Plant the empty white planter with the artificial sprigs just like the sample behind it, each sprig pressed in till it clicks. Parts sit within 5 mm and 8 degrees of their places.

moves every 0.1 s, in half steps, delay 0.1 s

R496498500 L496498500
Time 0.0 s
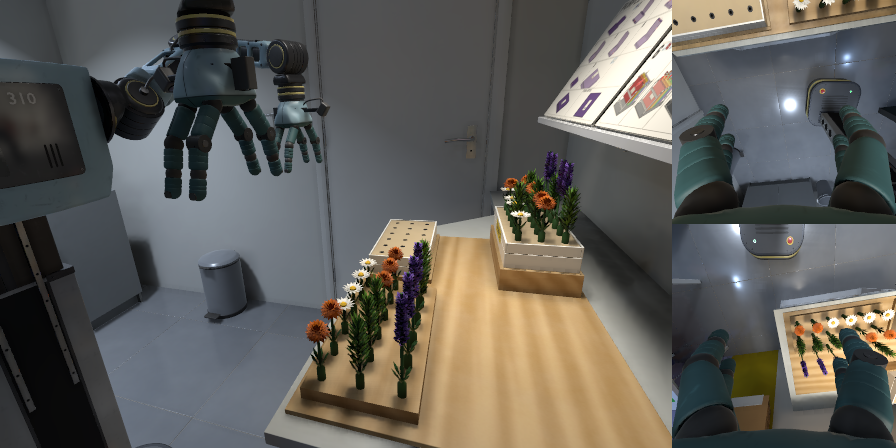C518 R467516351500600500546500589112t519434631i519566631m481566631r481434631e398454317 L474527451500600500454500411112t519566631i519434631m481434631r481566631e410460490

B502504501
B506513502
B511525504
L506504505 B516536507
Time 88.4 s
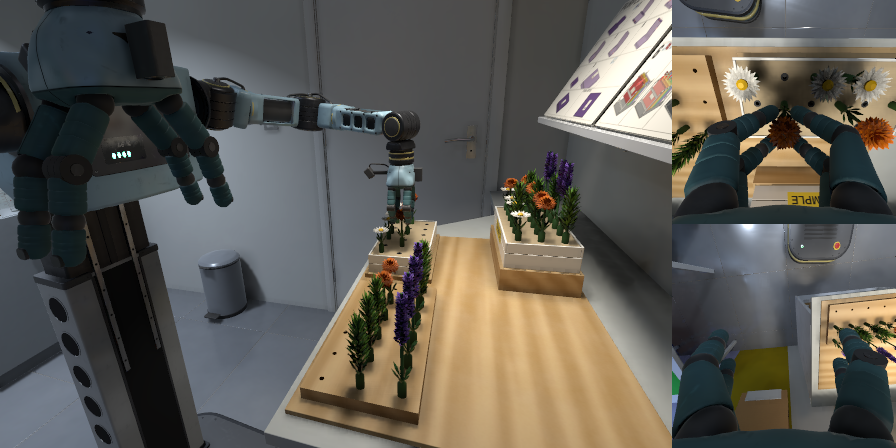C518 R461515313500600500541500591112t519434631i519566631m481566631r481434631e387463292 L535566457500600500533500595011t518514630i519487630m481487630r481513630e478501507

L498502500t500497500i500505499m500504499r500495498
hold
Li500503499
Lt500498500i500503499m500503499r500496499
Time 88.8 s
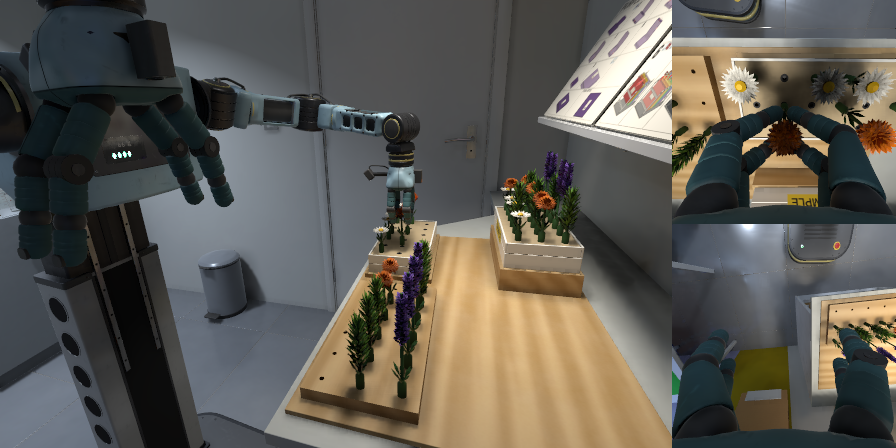C518 R462515313500600500541500591112t519434631i519566631m481566631r481434631e387463292 L535567457500600500533500595003t518511629i519492629m481491629r481509629e478502507

Li500503499
L498500500t500498499m500503499
L498504500i500503499
hold
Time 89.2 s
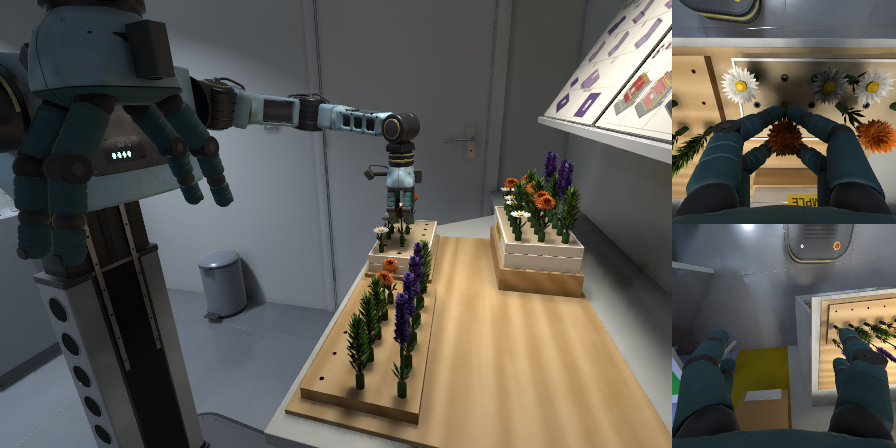C518 R462515313500600500541500591112t519434631i519566631m481566631r481434631e387463292 L535567457500600500533500595001t518510630i519492629m481492629r481508629e478502507

hold
hold
hold
L498502502
L498504502
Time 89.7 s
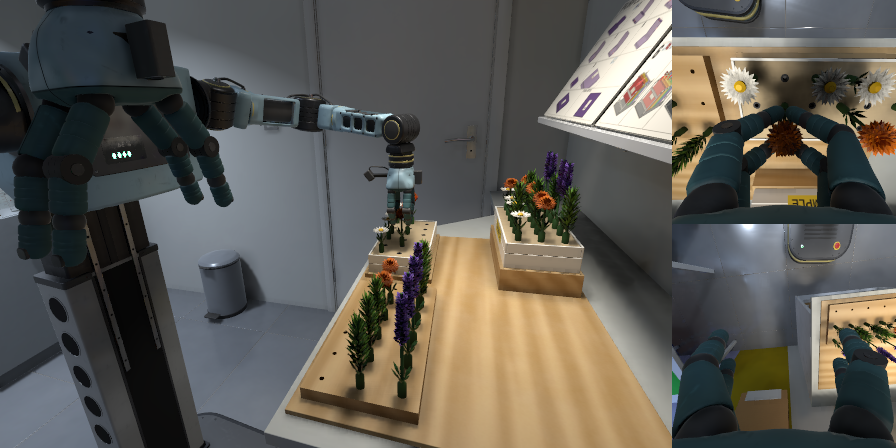C518 R462515313500600500541500591112t519434631i519566631m481566631r481434631e387463292 L535568457500600500533500595001t518509629i519492629m481492629r481508629e478502507

hold
L498502500
hold
hold
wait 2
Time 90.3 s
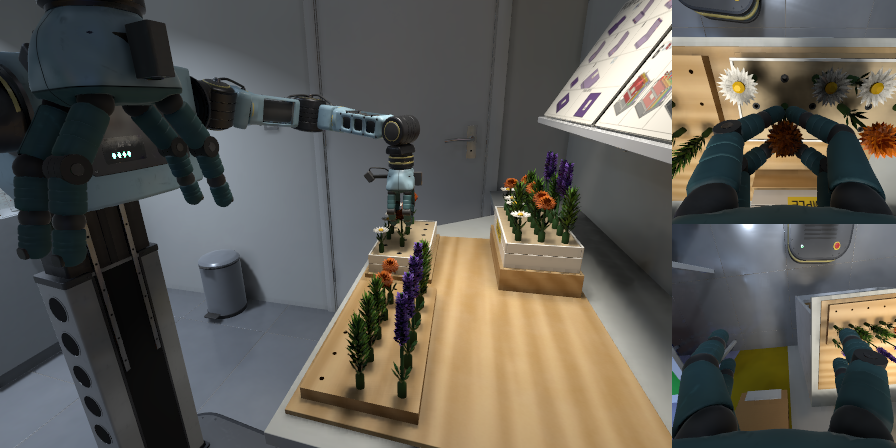C518 R462515313500600500541500591112t519434631i519566631m481566631r481434631e387463292 L535569457500600500533500595000t518509629i519493629m481493629r481507629e478502507

L498500500
hold
hold
L498502500
L498506500
Lr500497499
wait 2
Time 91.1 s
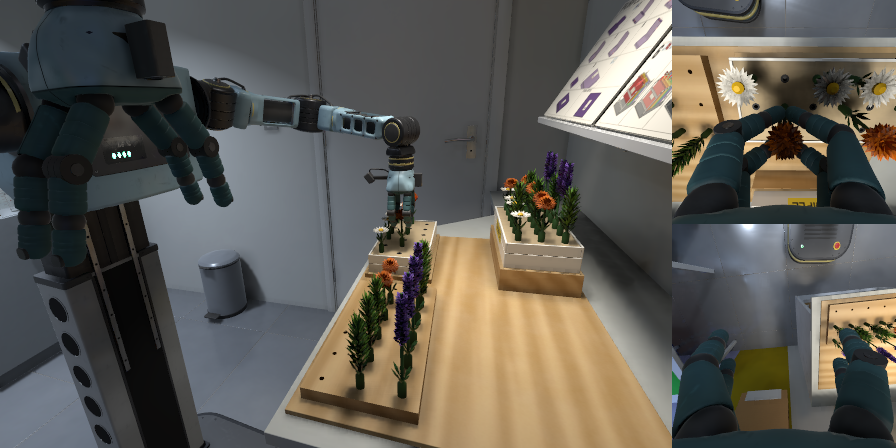C518 R462515313500600500541500591112t519434631i519566631m481566631r481434631e387463292 L535570457500600500533500595000t518509629i519494628m481493629r481507629e478502507

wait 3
L498500502
L498504502
hold
hold
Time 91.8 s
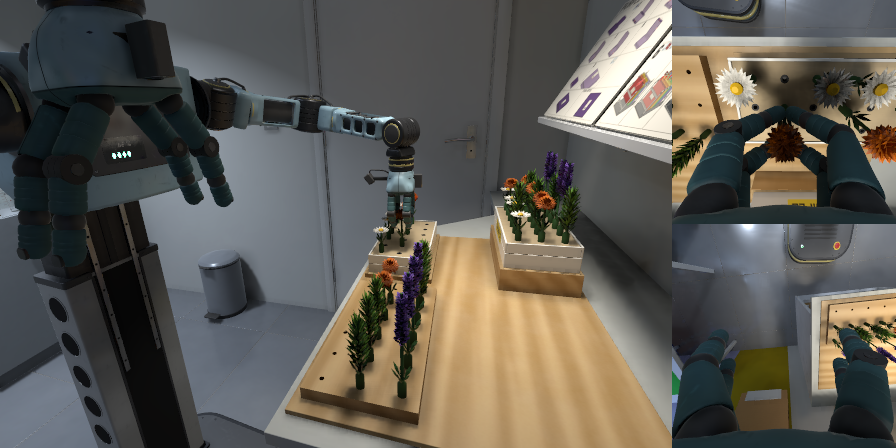C518 R462515313500600500541500591112t519434631i519566631m481566631r481434631e387463292 L535570457500600500533500595000t518509629i519494628m481493629r481507629e478502507

hold
Lt500500502i500499502m500500502r500501502
Lr500500502
Li500500502
Lt500497501i500502501m500503501r500497501
Lt500508501i500490501m500491501r500510501
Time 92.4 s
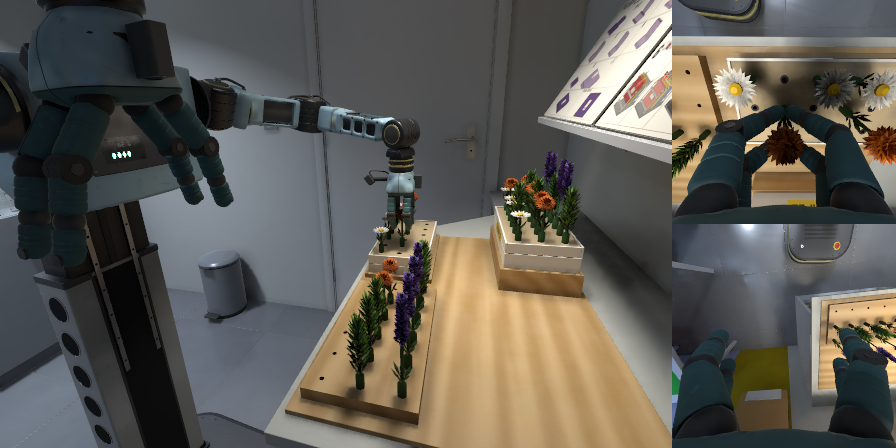C518 R462515313500600500541500591112t519434631i519566631m481566631r481434631e387463292 L535570457500600500533500595000t518509631i519493630m481492631r481507631e478502507

Lt500512500i500486500m500487500r500514500
Lm500487500
Li500492500
hold
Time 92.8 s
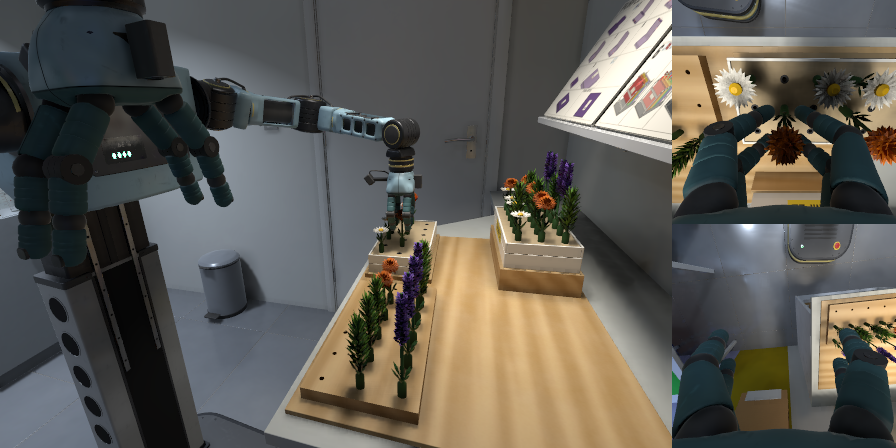C518 R462515313500600500541500591112t519434631i519566631m481566631r481434631e387463292 L535570457500600500533500595022t518519631i519481631m481481631r481519631e478502507

hold
L498496500
L498484500
L500470500
L500460500
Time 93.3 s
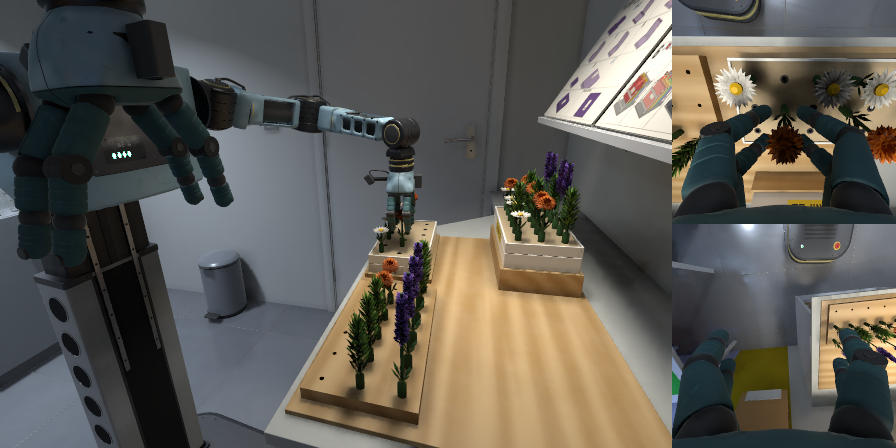C518 R462515313500600500541500591112t519434631i519566631m481566631r481434631e387463292 L535570457500600500533500595025t518521631i519479631m481479631r481521631e478502507

L500460500
L498472500
hold
hold
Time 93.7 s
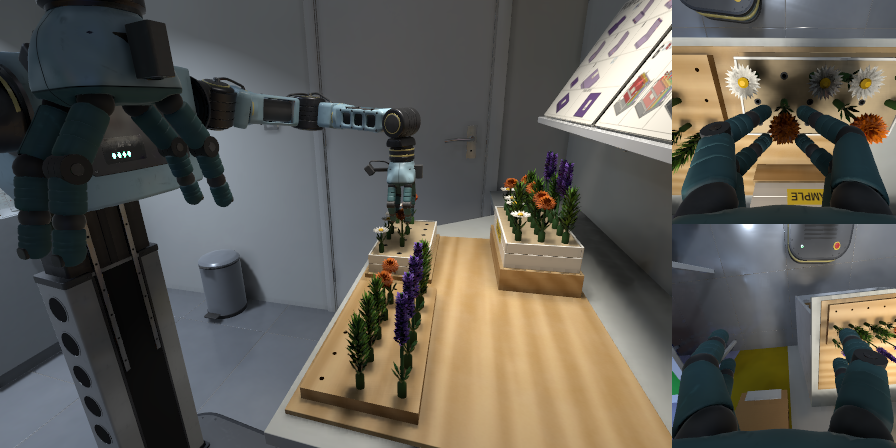C518 R462515313500600500541500591112t519434631i519566631m481566631r481434631e387463292 L536564457500600500533500595025t518521631i519479631m481479631r481521631e478501507

Lt500499500i500501500m500502499r500499500
Lt500496499i500507498m500508498r500494498
Lt500495500i500505500m500505500r500495500
Li500504500m500504500
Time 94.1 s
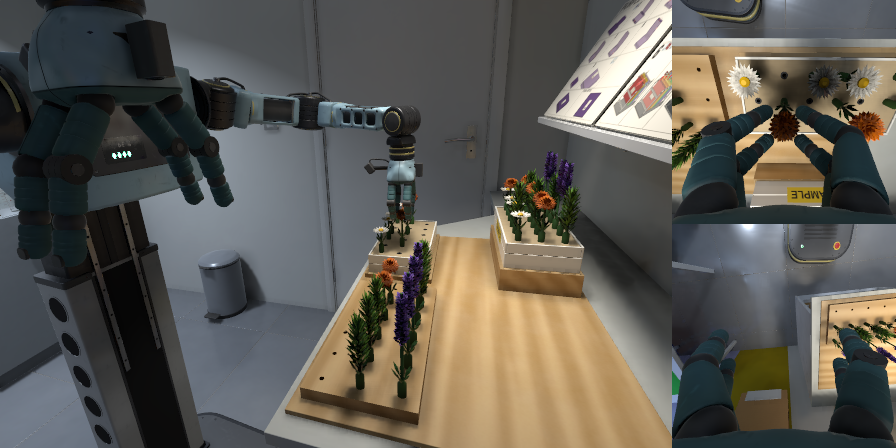C518 R462515313500600500541500591112t519434631i519566631m481566631r481434631e387463292 L536563457500600500533500595020t518518631i519482630m481482630r481519630e478501507

Lt500501501i500503501m500500501r500497501
Li500498500m500499500r500496500
Lt500498499i500502499m500502499r500498499
Lt500494498i500507497m500508497r500494497
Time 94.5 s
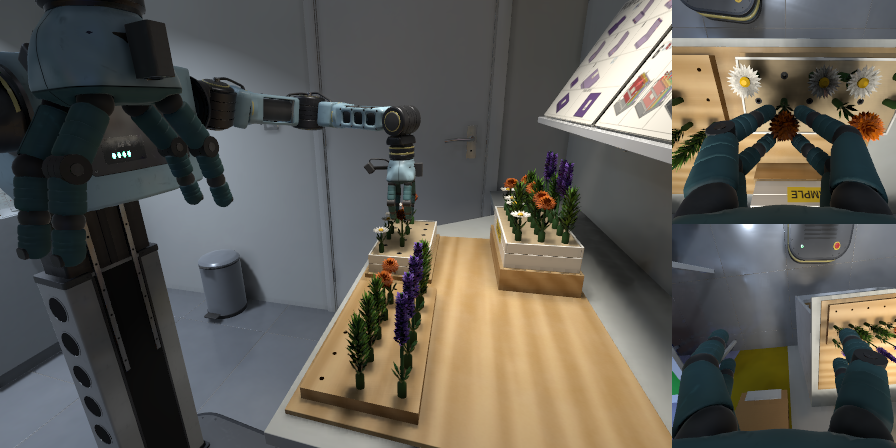C518 R461515313500600500541500591112t519434631i519566631m481566631r481434631e387463292 L536563457500600500533500595019t518518631i519483631m481483631r481516631e478501507

hold
Lt500497499i500505498m500506498r500496498
Li500504499r500496499
Lm500504499
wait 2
L498500500
L498504500
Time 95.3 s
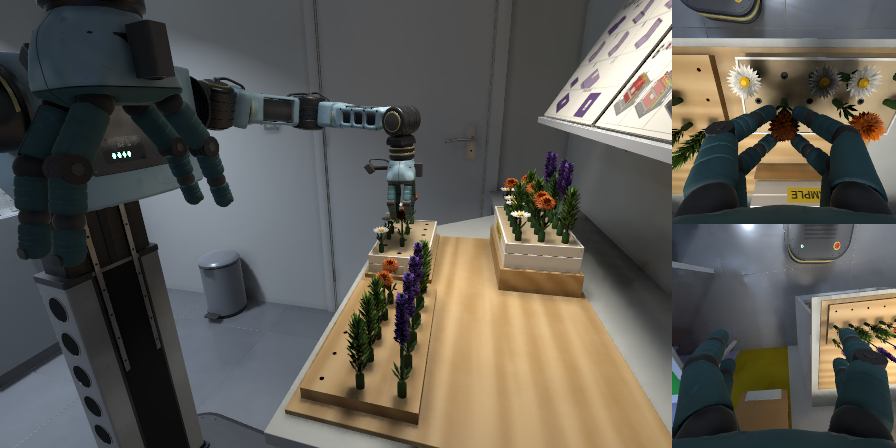C518 R462515313500600500541500591112t519434631i519566631m481566631r481434631e387463292 L536563457500600500533500595015t518516631i519484630m481484631r481515630e478501507

L498508500
L498512500
L498512500t500497499i500506498m500506498r500495498
Lt500496499r500494498
Li500507498m500507498r500493498
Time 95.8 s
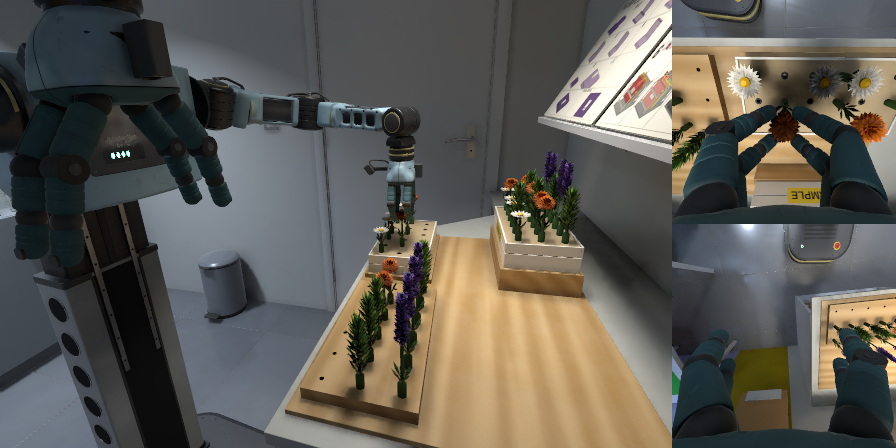C518 R461515312500600500541500591112t519434631i519566631m481566631r481434631e387463292 L536564457500600500533500595015t518516630i519485630m481485630r481515630e478501507

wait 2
L498500502r500494498
L498494502
L498492502
hold
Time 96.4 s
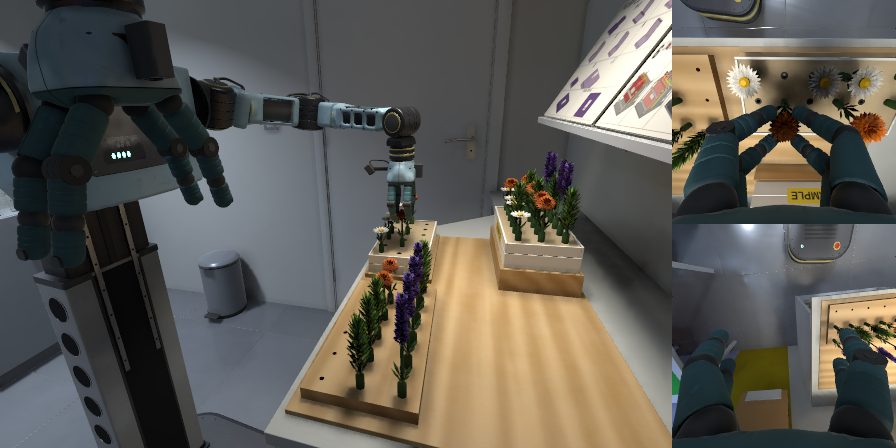C518 R462515312500600500541500591112t519434631i519566631m481566631r481434631e388463292 L536564457500600500533500595014t518516630i519485630m481485630r481515630e478501507

Lt500497499i500504499m500504499r500496499
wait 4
L498494500
L496492499
hold
hold
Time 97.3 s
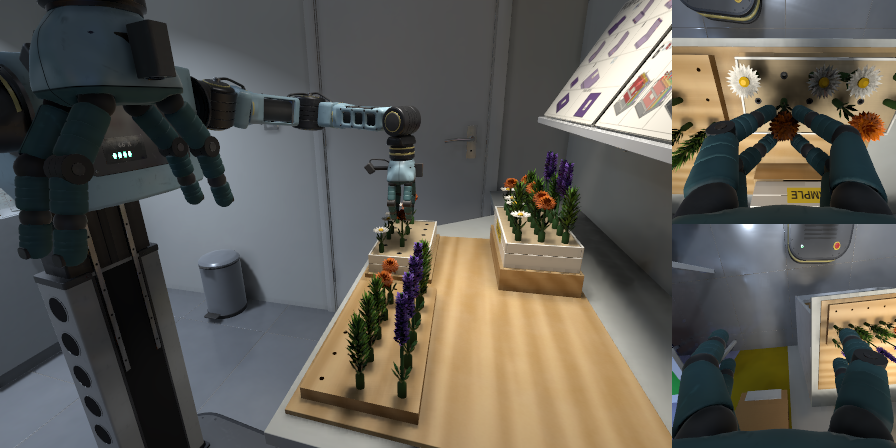C518 R462515313500600500541500591112t519434631i519566631m481566631r481434631e387463292 L536563457500600500533500595015t518516630i519485631m481485631r481515630e478501507

hold
L498494500
L498492500
hold
hold
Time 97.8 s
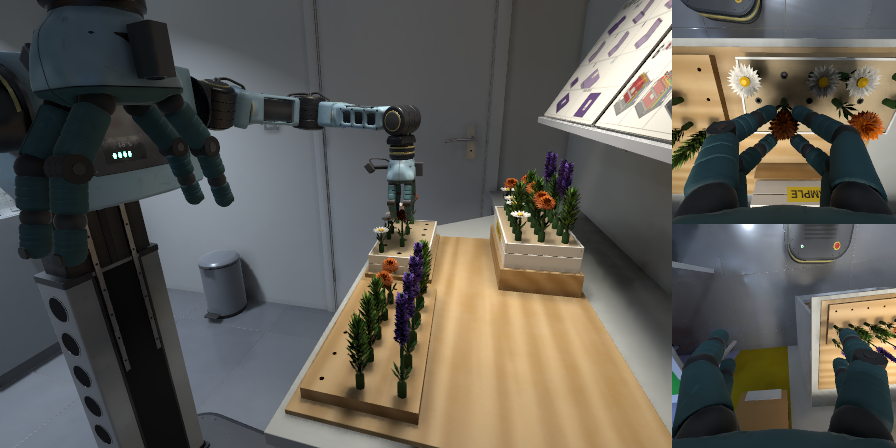C518 R462515313500600500541500591112t519434631i519566631m481566631r481434631e387463292 L536563457500600500533500595014t519515630i519485631m481485631r481515630e478501507

hold
Li500505498m500505498
Lt500497499i500506498m500506498r500495498
Lt500496499i500507497m500507497r500494498
L498498500
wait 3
Lt500498500i500504499m500504499r500497499
Lt500499500i500501500m500501500r500499500
L496496499t500502500i500498500m500498500r500502500
Lt500503500i500497500m500497500r500503500
Lr500503500
Lt500502500
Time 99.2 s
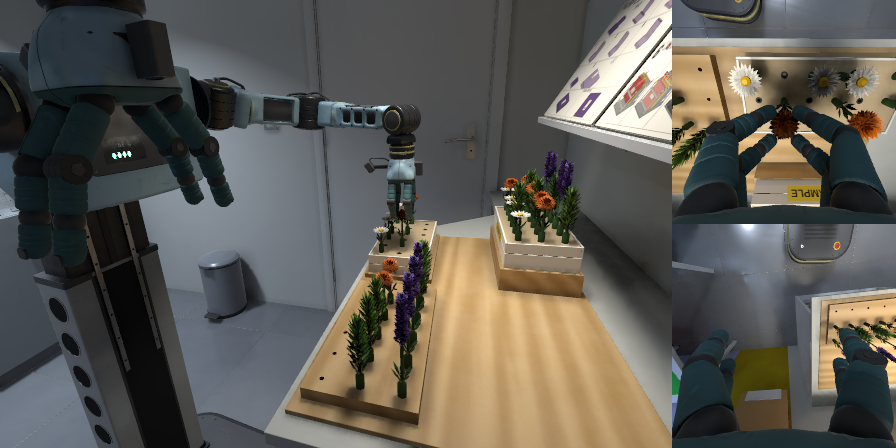C518 R462515313500600500541500591112t519434631i519566631m481566631r481434631e387463292 L536563457500600500533500595016t519517631i519484631m481484631r481516631e478501507

hold
Lt500501500i500498500m500498500r500501500
L498500502t500501500r500501500
Lt500501500i500498500m500498500r500502500
L498490502
L498460500
L495436491
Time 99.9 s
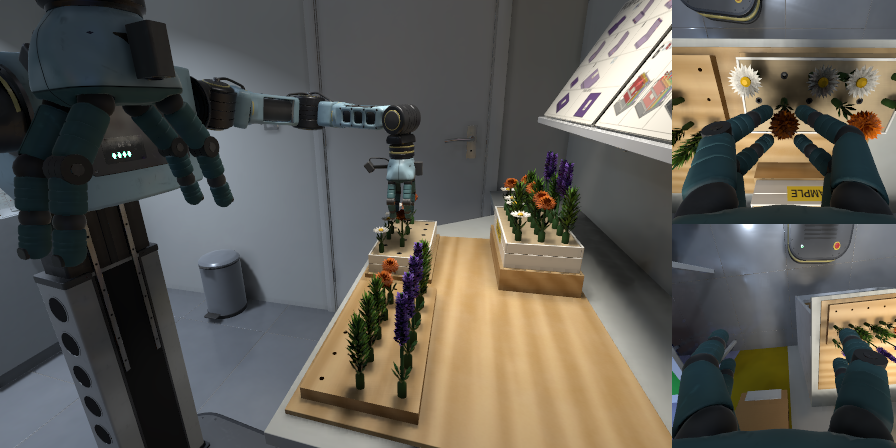C518 R462515313500600500541500591112t519434631i519566631m481566631r481434631e387463292 L536562457500600500533500595022t519519631i519481631m481481631r481520631e478501507

L490432472
L482446445t500502500i500498500m500498500r500502500
L474468417
L467490394t500502500
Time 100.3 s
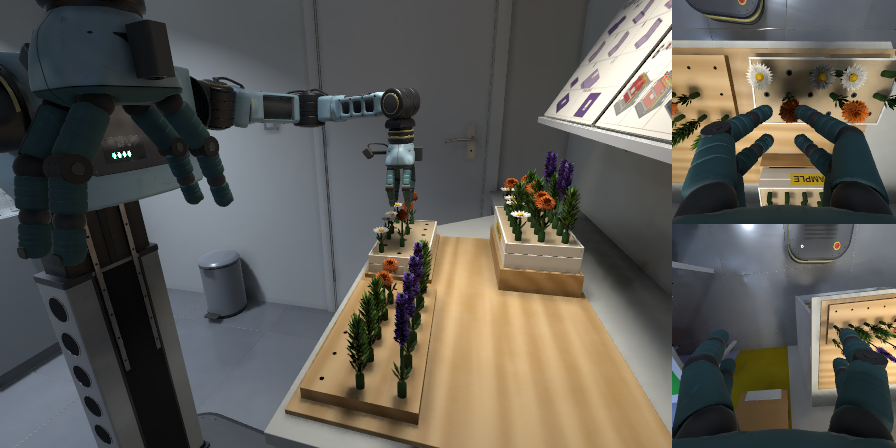C518 R461515313500600500541500591112t519434631i519566631m481566631r481434631e387463292 L534553453500600500533500595023t519520631i519480631m481480631r481520631e479499506

L462510379
L459524368i500499500m500499500
L457534366e542522419
L459540366e539522413
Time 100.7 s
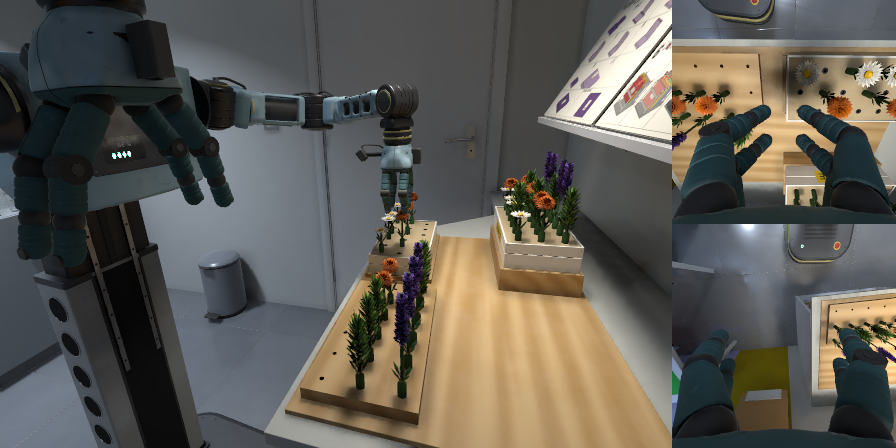C518 R462515313500600500541500591112t519434631i519566631m481566631r481434631e387463292 L529553434500600500533500595027t519522631i519479631m481479631r481522631e485502497

L461542373e533522412
L465542385
L468536406
L476528430
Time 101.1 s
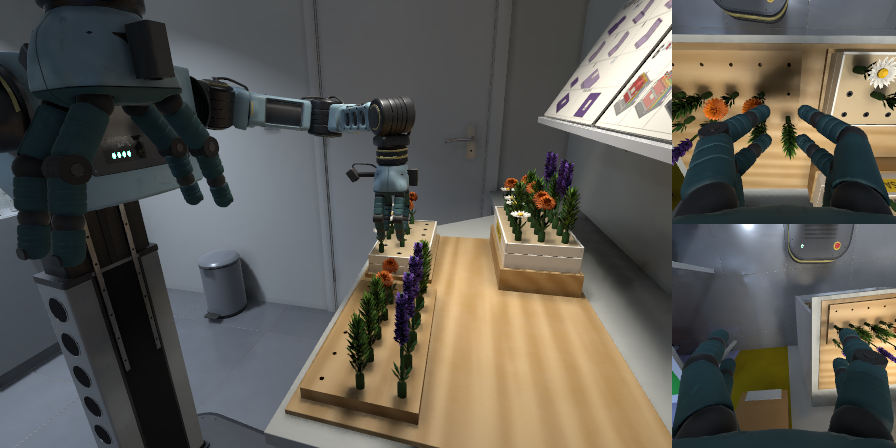C518 R462515312500600500541500591112t519434631i519566631m481566631r481434631e387463292 L523560413500600501533499595028t519522631i519478631m481478631r481522631e491506483

L484516459
hold
hold
hold
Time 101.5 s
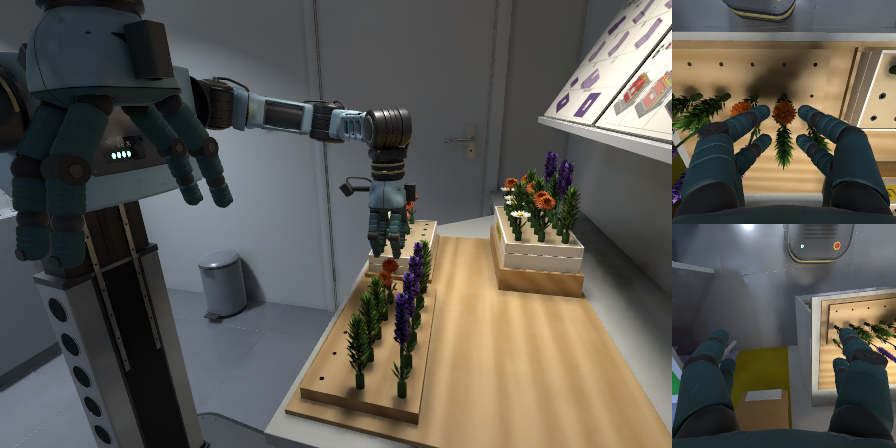C518 R461515312500600500541500591112t519434631i519566631m481566631r481434631e387463292 L520564404500600500533500595028t519522631i519478631m481478631r481522631e493508476

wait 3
L500500502
L501502504
hold
hold
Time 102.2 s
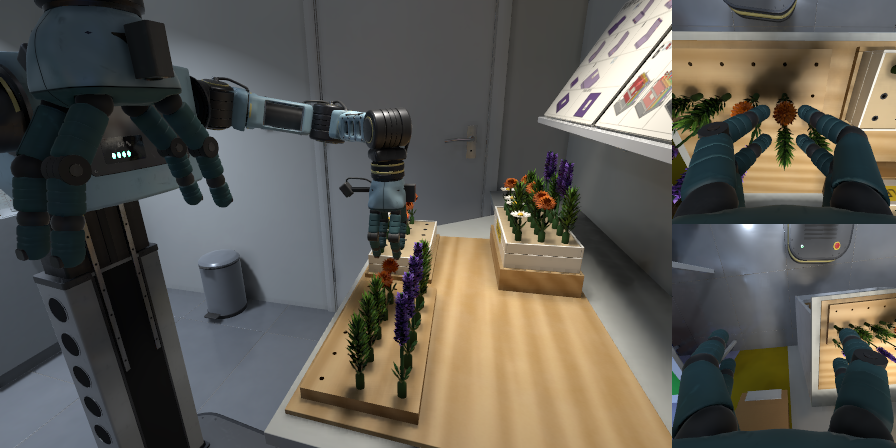C518 R461515312500600500541500591112t519434631i519566631m481566631r481434631e387463292 L520564404500600500533500595028t519522631i519478631m481478631r481522631e493508476

hold
hold
L498524502
L498546502
L498552502t500496499i500506499m500506499r500495499
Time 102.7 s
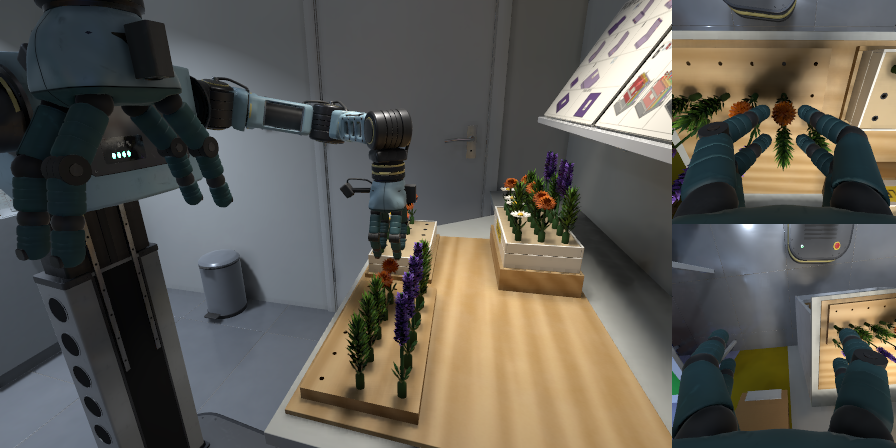C518 R461515312500600500541500591112t519434631i519566631m481566631r481434631e387463292 L521565404500600500533500595028t519522631i519478631m481478631r481522631e493508476

L500540500t499500500i500500501m500500501r500501500
Lt500497499i500505499m500505499r500495499
L498510502t500501501i500499501m500499501r500501501
Li500499500m500499500
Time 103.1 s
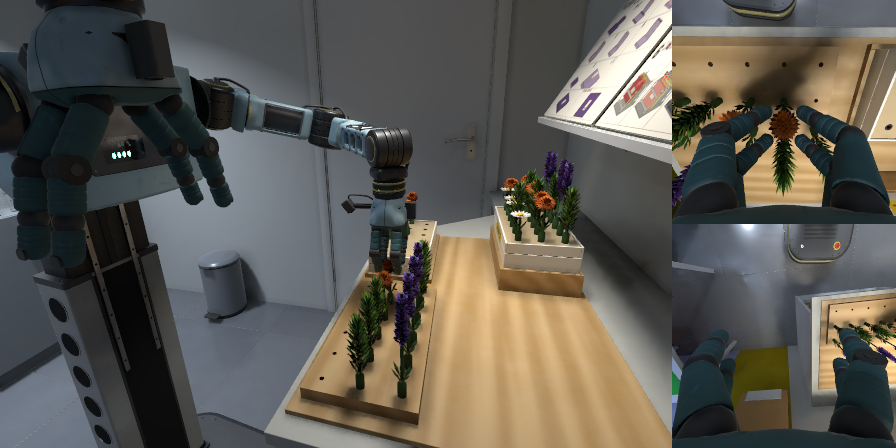C518 R462515312500600500541500591112t519434631i519566631m481566631r481434631e387463292 L521572404500600500533500595024t518520630i519480631m481480631r481520630e492511475

Lt500497501i500504501m500504501r500497501
Lt500495500i500505500m500505500
Lt500494500r500495500
Lt500494500i500506500m500506500r500494500
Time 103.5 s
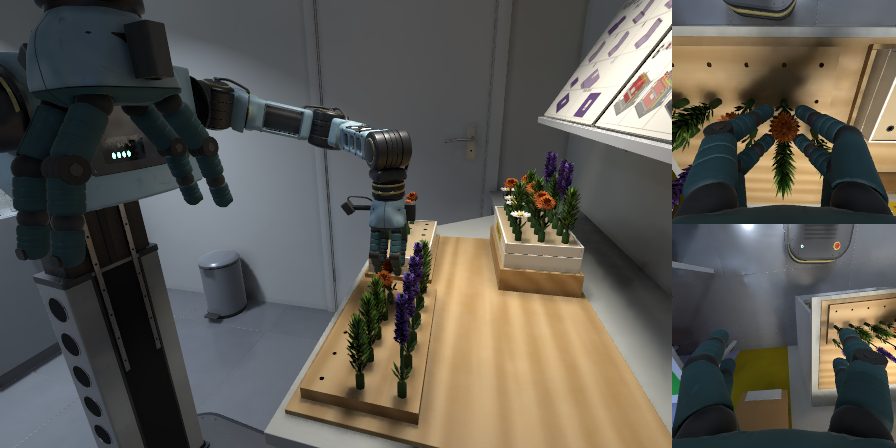C518 R461515312500600500541500591112t519434631i519566631m481566631r481434631e387463292 L521573404500600500533500595019t519518631i519483631m481483631r481518631e492511475

Lt500498499i500504499m500504499r500496499
Lt500496498i500509497m500509497r500492497
Lt500495497i500510496m500509496r500492496
hold
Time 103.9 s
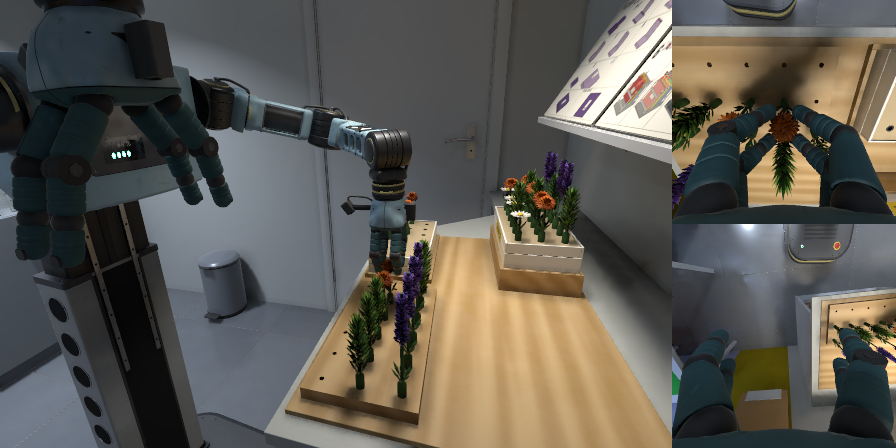C518 R461515312500600500541500591112t519434631i519566631m481566631r481434631e387463292 L520573404500600500533500595015t519516631i519484632m481485632r481516632e492511475

Li500508497
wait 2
L500466502t500496499
L501434506
L506414525
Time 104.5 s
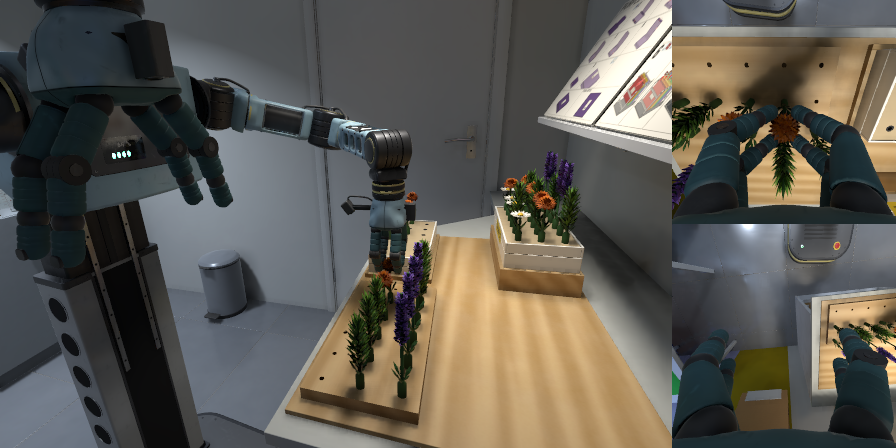C518 R461515312500600500541500591112t519434631i519566631m481566631r481434631e387463292 L521572404500600500533500595012t519515630i519486631m481486630r481515630e492511475

L511414548
L518428580
L525442601e483466570
L530460620
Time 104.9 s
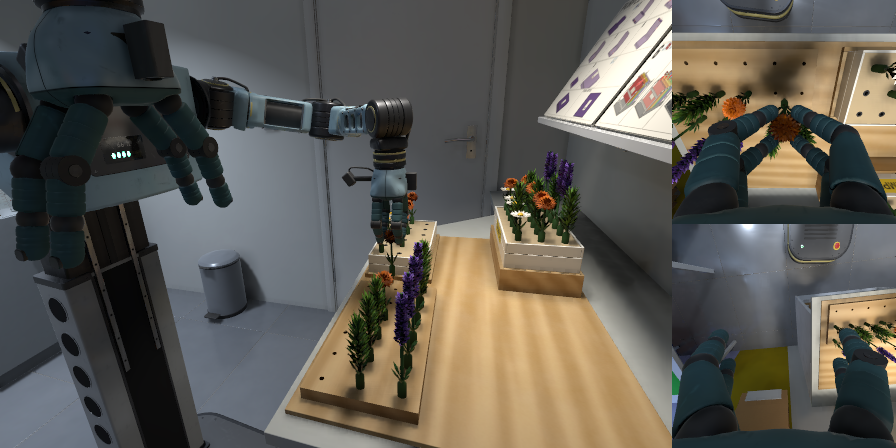C518 R461515312500600500541500591112t519434631i519566631m481566631r481434631e387463292 L522558410500600500533500595012t519515630i519486631m481487630r481515630e492506481

L534472626
L534482626
L530490620
L525496603
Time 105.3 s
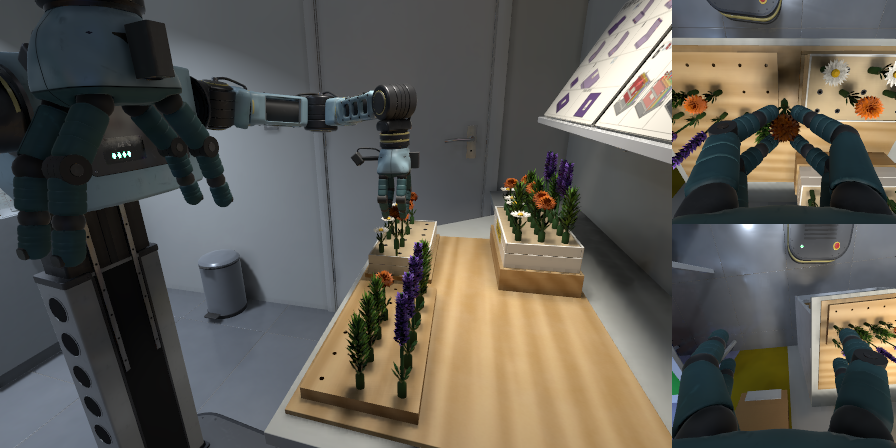C518 R461515313500600500541500591112t519434631i519566631m481566631r481434631e387463292 L528553430500600499533501595011t519514630i519487631m481487630r481515630e486502495

L518498582
L510498552
hold
L501500508
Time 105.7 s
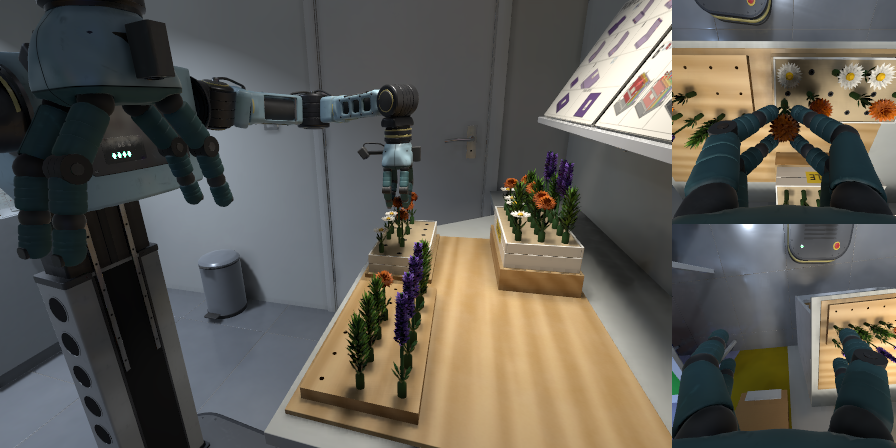C518 R462515313500600500541500591112t519434631i519566631m481566631r481434631e387463292 L532552445500600499533501595011t519514630i519487631m481487630r481515630e481500503

hold
hold
hold
hold
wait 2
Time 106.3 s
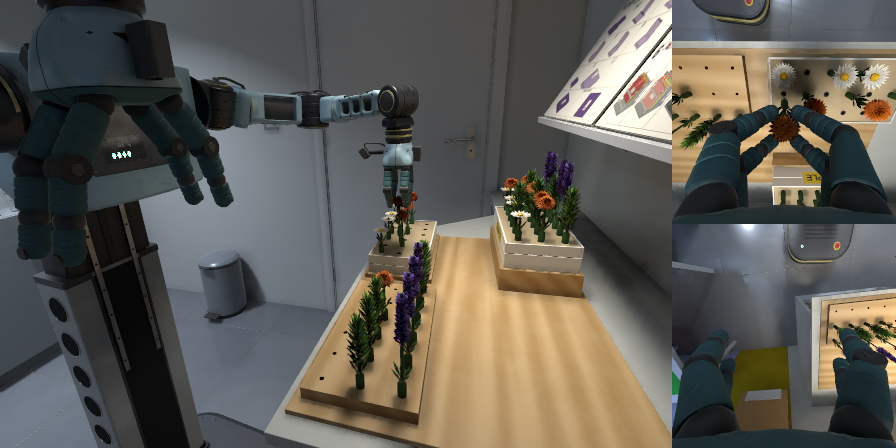C518 R462515313500600500541500591112t519434631i519566631m481566631r481434631e387463292 L532553446500600500533500595011t519514630i519487631m481487630r481515630e481500504

L496498499
hold
hold
L498498500
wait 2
L496518499
L494536499
L494542499
L496534499
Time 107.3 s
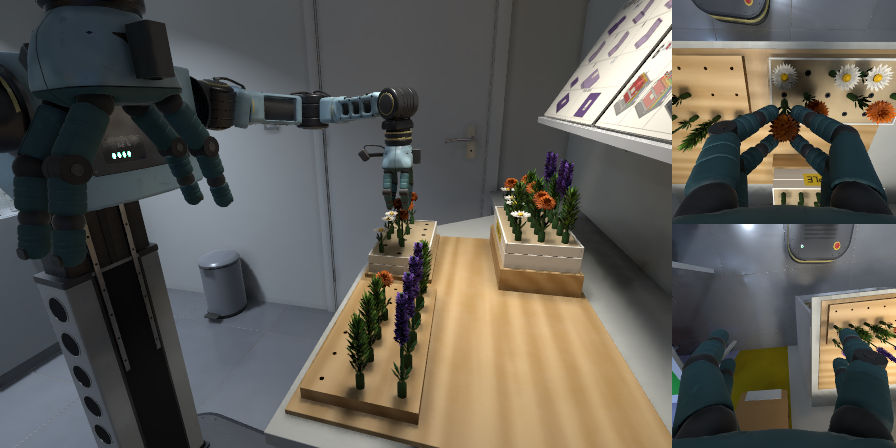C518 R461515313500600500541500591112t519434631i519566631m481566631r481434631e387463292 L532555446500600500533500595011t519514630i519487631m481487630r481515630e481501504

L498524500
L498518500
L496512501
hold
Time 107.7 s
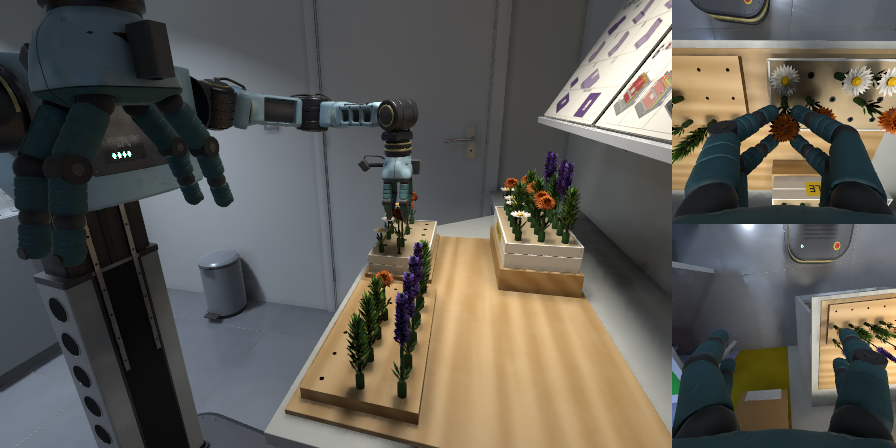C518 R462515313500600500541500591112t519434631i519566631m481566631r481434631e387463292 L532560446500600500533500595011t519514630i519487631m481487630r481515630e481502503

hold
L498500500m500505498r500495499
hold
hold
L498512500
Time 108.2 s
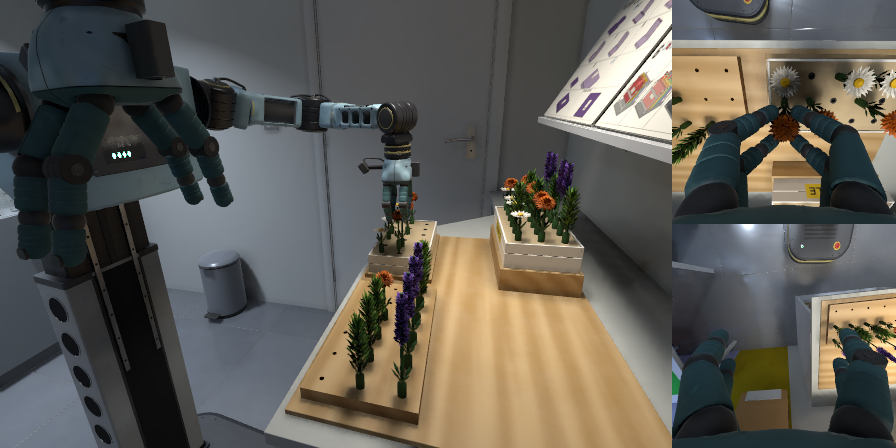C518 R462515313500600500541500591112t519434631i519566631m481566631r481434631e387463292 L531561446500600500533500595011t519514630i519487631m481487630r481515630e481502503

L498524500
L498528500
L498522502
L498512500
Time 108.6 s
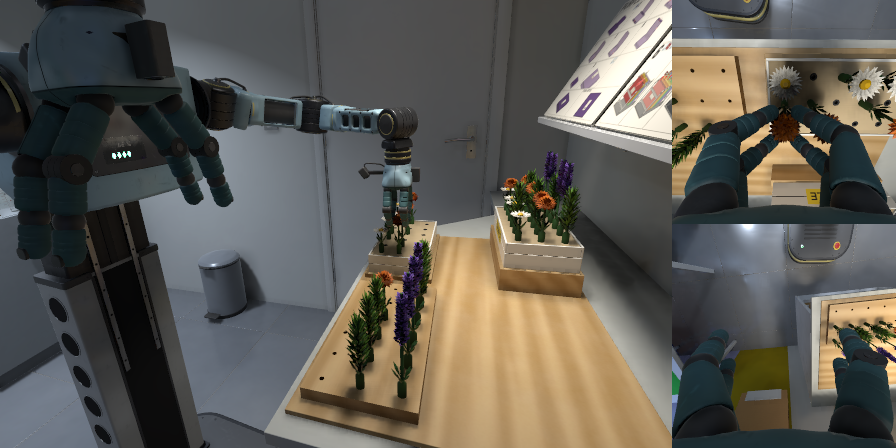C518 R462515313500600500541500591112t519434631i519566631m481566631r481434631e387463292 L532564446500600500532500595011t519515630i519487631m481487630r481515631e481503503

hold
hold
hold
L496500501
L496492501
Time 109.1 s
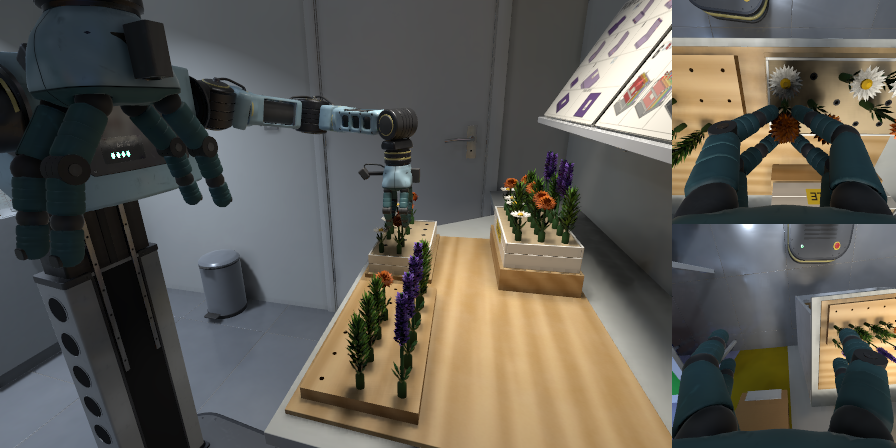C518 R461515312500600500541500591112t519434631i519566631m481566631r481434631e388463292 L532564446501600500532500595012t519515630i519487631m481486630r481516631e481504503

hold
L496492501
hold
hold
L496496499t499497499i500505498m500504499r500495498
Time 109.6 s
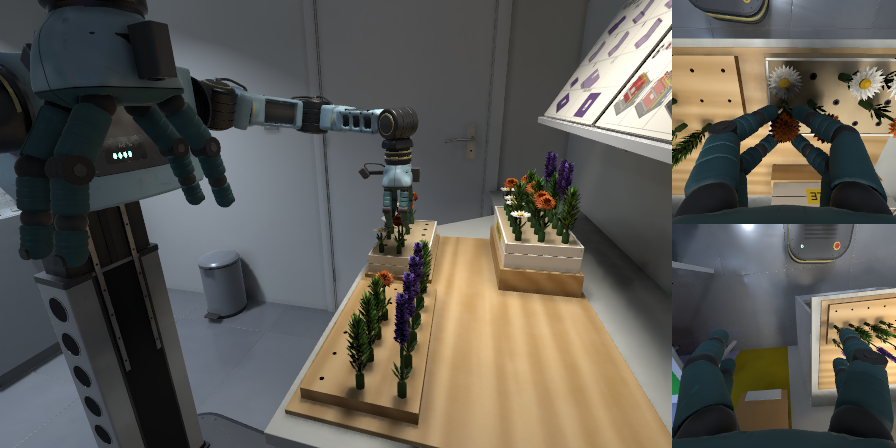C518 R462515313500600500541500591112t519434631i519566631m481566631r481434631e387463292 L532564446500600500533500595013t519515631i519486631m481486630r481516631e481503503

L496498499t500499499i500502499m500502499r500498499
L496500499t500501500i500499500m500499500r500501500
L496496499t500503500i500497500m500497500r500503500
L496468501t500503500i500497500m500497500r500503500
L496438499r500503500e504482499
L495422491e509476493
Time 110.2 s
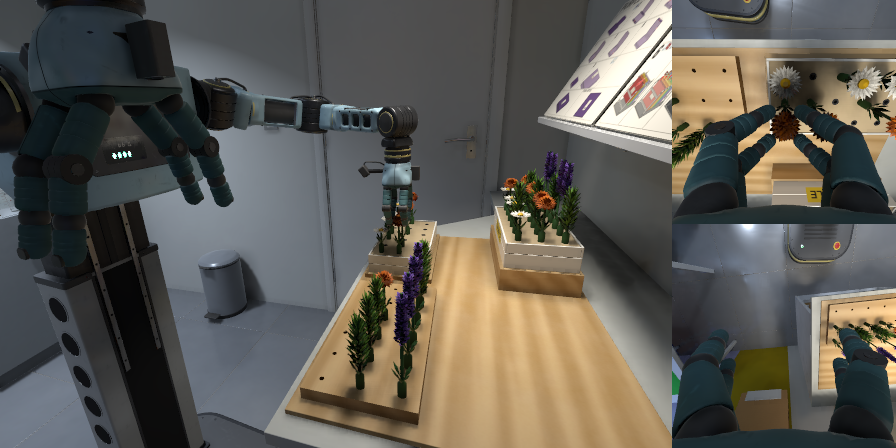C518 R462515313500600500541500591112t519434631i519566631m481566631r481434631e387463292 L531562446500600500533500595019t519518631i519483631m481483631r481519631e481503503

L491426476t500503500i500495500m500496500r500502500
L485446453r500502500
L478468430
L472490407m500498500
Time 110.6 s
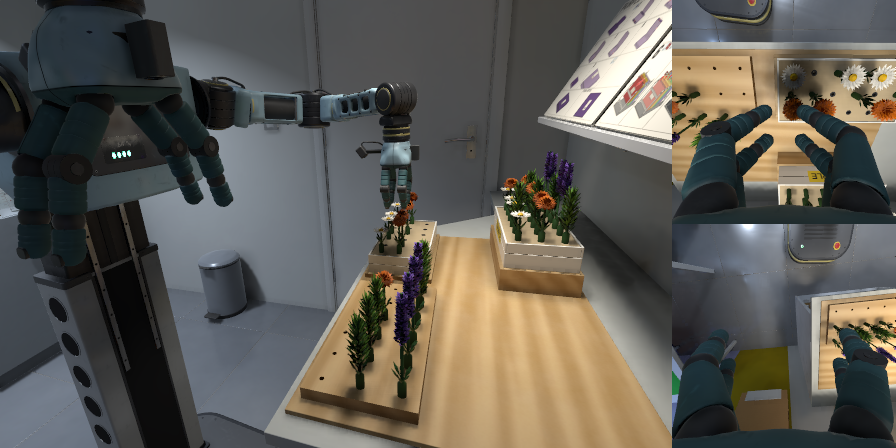C518 R461515313500600500541500591112t519434631i519566631m481566631r481434631e387463292 L530551441500600500533500595026t519521631i519479631m481480631r481521631e482500502

L466506390
L462522377
L461532371e538522411
L459540368e535522400
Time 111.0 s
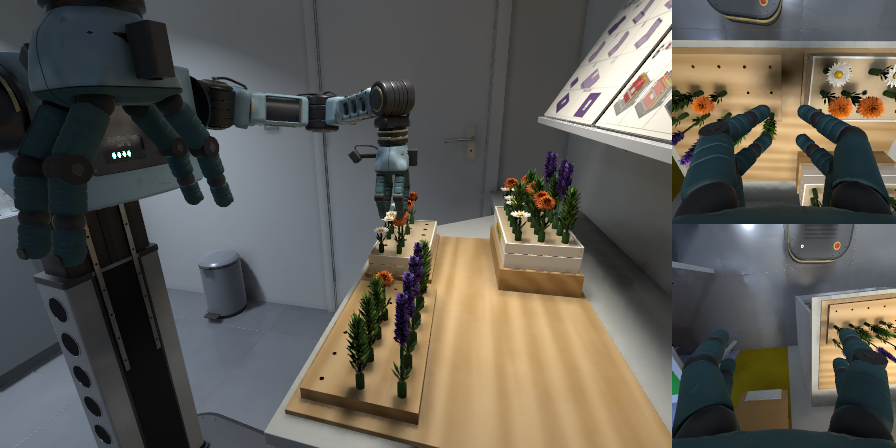C518 R462515313500600500541500591112t519434631i519566631m481566631r481434631e387463292 L525552423500600500533500595027t519522631i519478631m481478631r481522631e488502492

L459542370e530520395
L462544379
L466542390
L471536411
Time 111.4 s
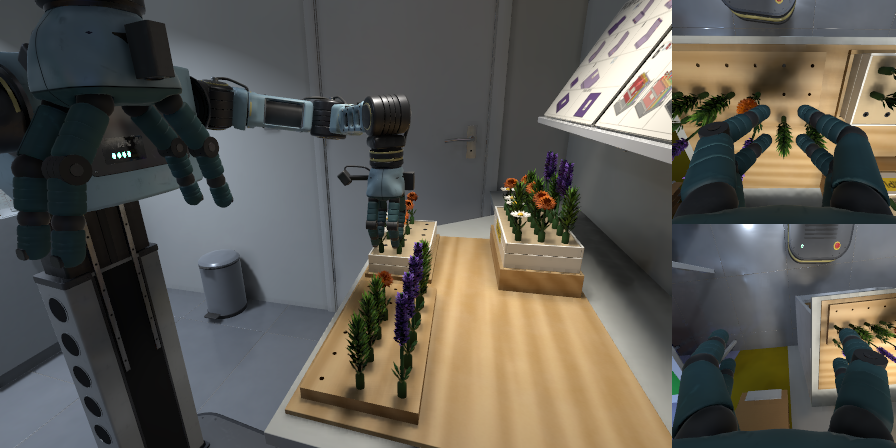C518 R462515312500600500541500591112t519434631i519566631m481566631r481434631e387463292 L519559402500600501533499595027t519522631i519478631m481478631r481522631e493506476

L478528432
L484518459
hold
hold
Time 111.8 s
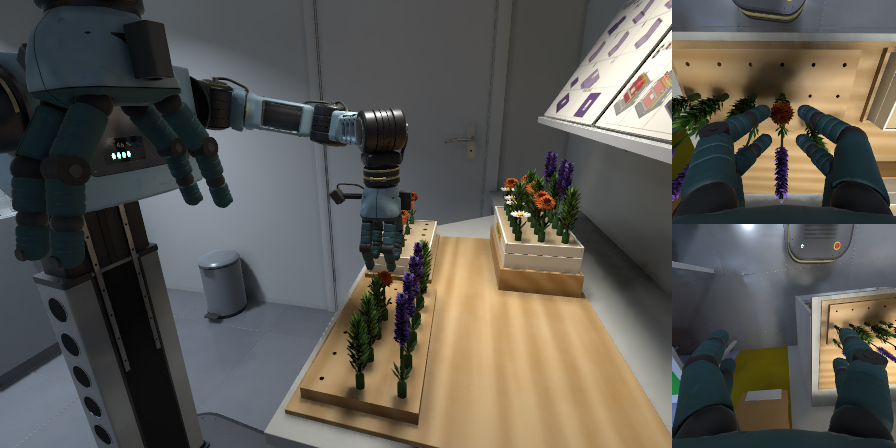C518 R461515312500600500541500591112t519434631i519566631m481566631r481434631e387463292 L516564391500600500533500595027t519522631i519478631m481478631r481522631e494509465

L498500500
hold
hold
L500524502
L500546502i500501500r500499500
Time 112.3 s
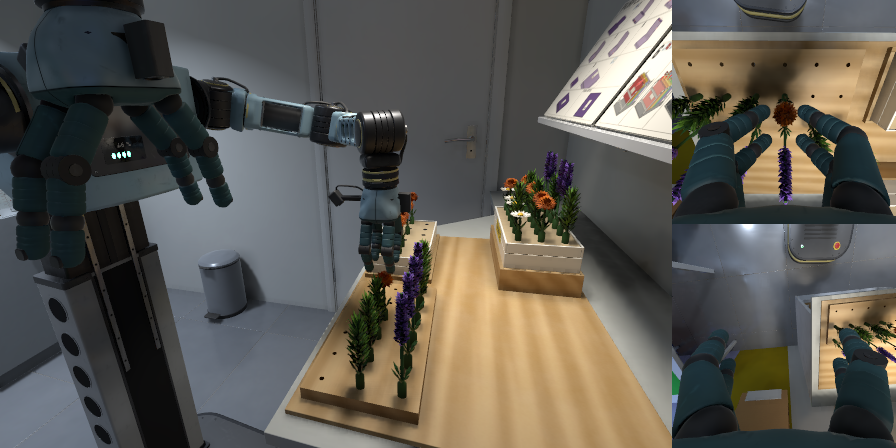C518 R461515312500600500541500591112t519434631i519566631m481566631r481434631e387463292 L516564390500600500533500595027t519522631i519478631m481478631r481522631e494509464

L500552502t500497500i500506499m500505499r500494499
L500540502t500501500i500501500m500499500r500499500
L498522502t500497500i500505499m500505499r500495499
Lt499500500i500499500m500499500r500502500
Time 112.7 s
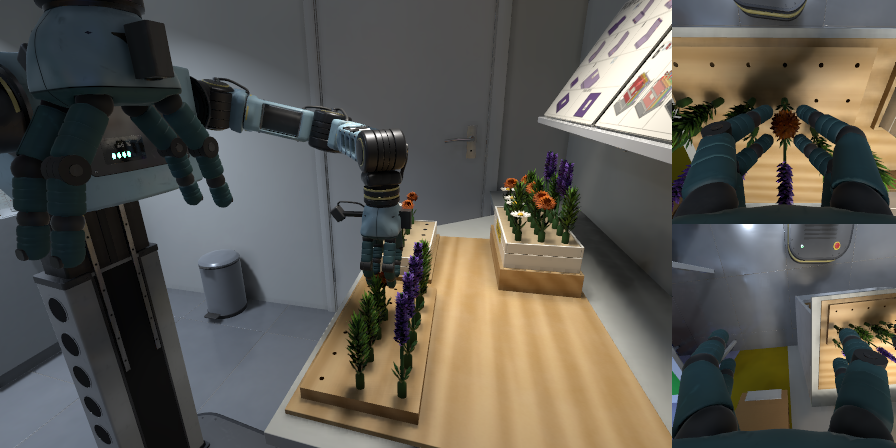C518 R461515312500600500541500591112t519434631i519566631m481566631r481434631e387463292 L516572390500600500533500595024t519521631i519481631m481480630r481519631e493512463

hold
Lt500496501i500503501m500503501r500496501
L500500502m500503501r500496501
Lt500496500
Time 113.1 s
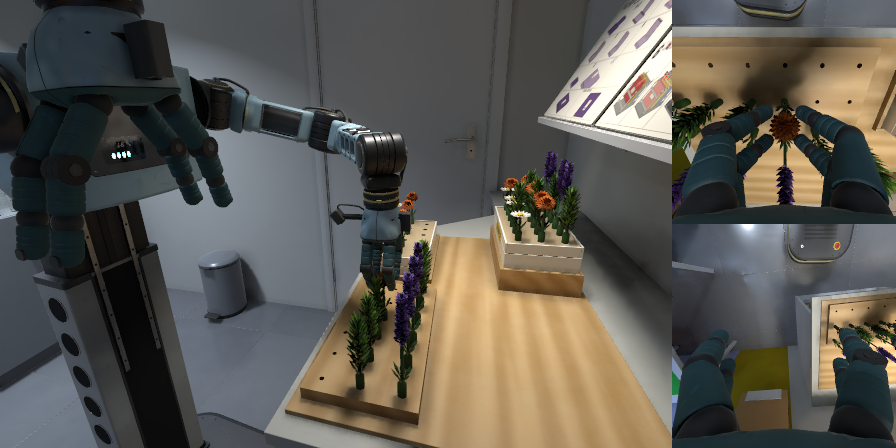C518 R461515312500600500541500591112t519434631i519566631m481566631r481434631e387463292 L516573390500600500533500595020t518518631i519482631m481481631r481518631e493512463

Lt500494500m500505500r500494500
Lt500499500i500500499m500505500r500499500
Lt500497499i500505498m500504499r500495498
Lt500495497i500511496m500509496r500491496
Lt500496498i500508498m500505498r500493497
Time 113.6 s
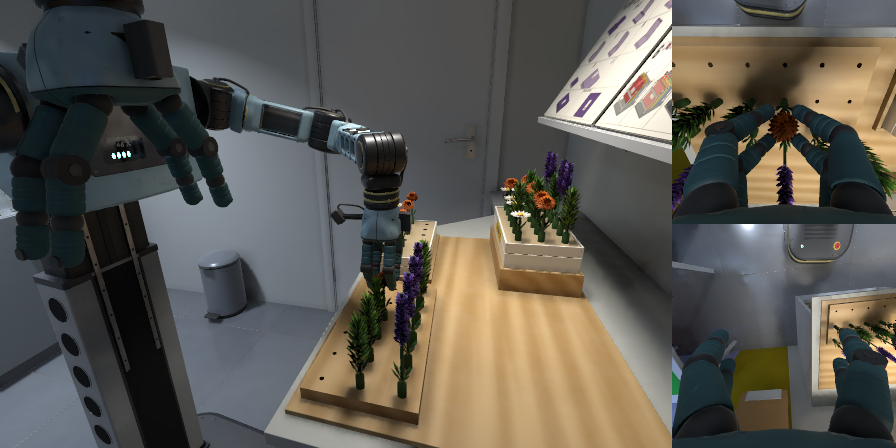C518 R461515312500600500541500591112t519434631i519566631m481566631r481434631e387463292 L516573390500600500533500595016t519515631i519483631m481484632r481516632e493512463

Lm500505498
hold
hold
hold
